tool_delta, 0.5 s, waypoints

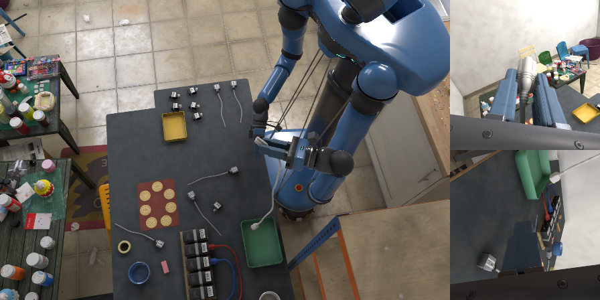R 146 1647 702, -7 42 -90, -3 -91 -42, 0. L 120 1084 494, -95 9 29, 31 39 87, 23. Base. Camera 1781, 0 91 41, 100 0 0

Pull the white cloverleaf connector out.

R500500500500500500501 L500500500500500500477 B500500500
